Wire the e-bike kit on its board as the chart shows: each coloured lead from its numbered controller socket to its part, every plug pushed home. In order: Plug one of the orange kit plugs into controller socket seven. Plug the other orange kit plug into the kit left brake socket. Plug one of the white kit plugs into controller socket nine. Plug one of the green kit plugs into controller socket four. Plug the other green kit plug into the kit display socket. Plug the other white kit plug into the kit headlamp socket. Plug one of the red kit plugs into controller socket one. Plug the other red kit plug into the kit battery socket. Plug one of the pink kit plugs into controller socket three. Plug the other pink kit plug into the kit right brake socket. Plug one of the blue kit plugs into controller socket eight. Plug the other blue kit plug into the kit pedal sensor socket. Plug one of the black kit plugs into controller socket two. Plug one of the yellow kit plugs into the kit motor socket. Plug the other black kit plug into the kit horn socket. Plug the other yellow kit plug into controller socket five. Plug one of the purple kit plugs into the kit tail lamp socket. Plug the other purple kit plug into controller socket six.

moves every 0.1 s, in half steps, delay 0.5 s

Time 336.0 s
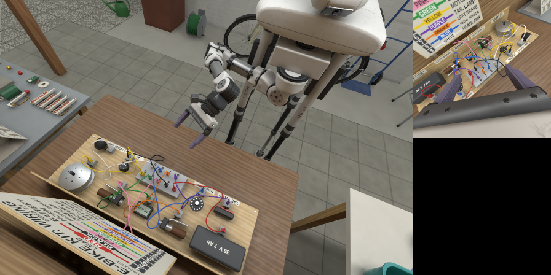C556 R490645349437565457444500583100e521630462

done
